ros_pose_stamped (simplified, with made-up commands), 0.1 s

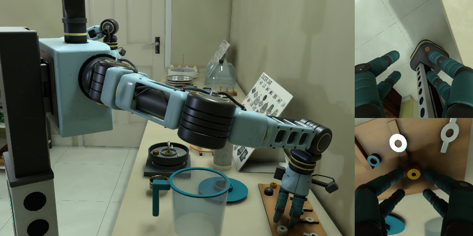R 427 -477 27, -10 12 -99, -76 -64 0, 30, tips 19 -23 131, 19 23 131, -19 23 131, -19 -23 131. L 289 391 216, 0 0 -100, 47 -88 0, 42, tips 18 29 131, 19 -29 131, -19 -29 131, -19 29 131. Base. Camera -199 -992 521, 48 82 -31, 87 -50 2
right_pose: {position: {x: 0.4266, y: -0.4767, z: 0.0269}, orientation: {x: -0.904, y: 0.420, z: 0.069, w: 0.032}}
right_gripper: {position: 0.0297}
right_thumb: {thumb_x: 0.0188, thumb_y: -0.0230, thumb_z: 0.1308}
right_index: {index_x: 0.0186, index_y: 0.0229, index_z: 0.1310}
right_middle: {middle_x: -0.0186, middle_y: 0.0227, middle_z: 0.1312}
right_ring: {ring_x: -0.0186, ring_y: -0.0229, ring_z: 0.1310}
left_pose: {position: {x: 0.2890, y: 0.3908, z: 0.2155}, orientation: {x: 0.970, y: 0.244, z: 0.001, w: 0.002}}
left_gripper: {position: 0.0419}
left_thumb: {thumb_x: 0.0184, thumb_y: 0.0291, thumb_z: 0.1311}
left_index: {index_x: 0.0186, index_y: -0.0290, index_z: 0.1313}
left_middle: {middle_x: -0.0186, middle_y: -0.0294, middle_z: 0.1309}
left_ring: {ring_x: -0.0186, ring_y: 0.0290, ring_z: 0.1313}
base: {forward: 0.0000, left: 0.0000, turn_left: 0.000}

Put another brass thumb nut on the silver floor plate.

right_pose: {position: {x: 0.4267, y: -0.4767, z: 0.0271}, orientation: {x: -0.904, y: 0.420, z: 0.069, w: 0.032}}
right_gripper: {position: 0.0223}
right_thumb: {thumb_x: 0.0189, thumb_y: -0.0192, thumb_z: 0.1308}
right_index: {index_x: 0.0186, index_y: 0.0180, index_z: 0.1310}
right_middle: {middle_x: -0.0186, middle_y: 0.0178, middle_z: 0.1312}
right_ring: {ring_x: -0.0186, ring_y: -0.0180, ring_z: 0.1310}
left_pose: {position: {x: 0.2890, y: 0.3907, z: 0.2155}, orientation: {x: 0.970, y: 0.244, z: 0.001, w: 0.002}}
left_gripper: {position: 0.0425}
left_thumb: {thumb_x: 0.0184, thumb_y: 0.0291, thumb_z: 0.1312}
left_index: {index_x: 0.0186, index_y: -0.0292, index_z: 0.1315}
left_middle: {middle_x: -0.0186, middle_y: -0.0300, middle_z: 0.1313}
base: {forward: 0.0001, left: -0.0001, turn_left: 0.000}
